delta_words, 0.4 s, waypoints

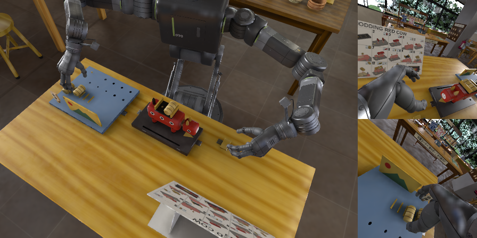R -429 813 729, 0 100 0, -51 0 -86, 73, tips 15 2 125, 24 91 126, 7 91 125, -10 40 66, -21 39 60. L 204 745 409, -69 61 40, 50 -1 87, 58, tips 15 -10 124, 24 -83 125, 6 -83 125, -10 -40 66, -22 -39 60. Base. Camera 900, 1 83 55, 100 -1 0

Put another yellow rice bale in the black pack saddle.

R left 16 down 36 away 7 tipaway 0t500500500i500500500m500500500r500500499l500500500 L right 0t500499500i500500500m500500500r500500499l500501500 B500500500
